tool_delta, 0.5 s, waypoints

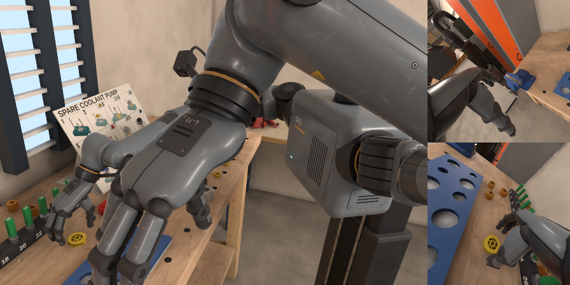R -333 553 650, 0 100 0, -63 0 -78, 66, tips 17 6 124, 27 88 125, 6 88 125, -13 40 67. L -40 215 234, 0 100 0, 65 0 76, 96, tips 17 13 122, 29 -106 123, 6 -107 125, -18 -107 121. Base. Camera 588, 2 41 91, 100 -5 0

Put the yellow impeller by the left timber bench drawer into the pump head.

R503499520500500500469t500516500i498482500m500483500r500500500 L500500500 B500500500
